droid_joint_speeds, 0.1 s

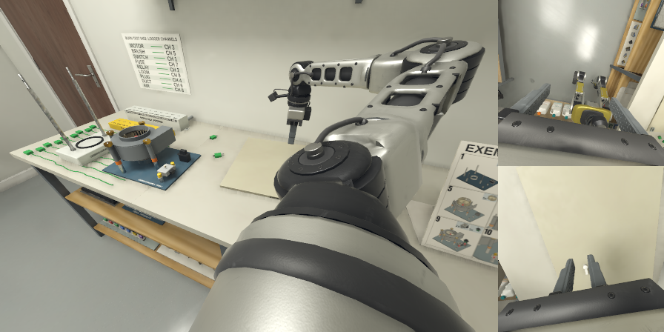R joints 62 121 -75 89 -75 81 -41, 162 -653 183, 0 1 -100, 15 -99 0, 25. L joints 155 41 -111 105 -38 102 -119, 299 164 442, 0 0 -100, 0 -100 0, 110. Torso joints 407. Base. Head -66 38. Camera 74 -79 493, 32 -72 -61, -91 -41 0

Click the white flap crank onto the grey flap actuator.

[-0.01, 0.00, 0.03, 0.03, -0.01, 0.01, 0.04, 0.77, -0.02, 0.02, -0.01, -0.01, -0.02, 0.00, -0.03, 0.00, 0.000, -0.240, -0.001, -0.01, 0.00, 0.00]
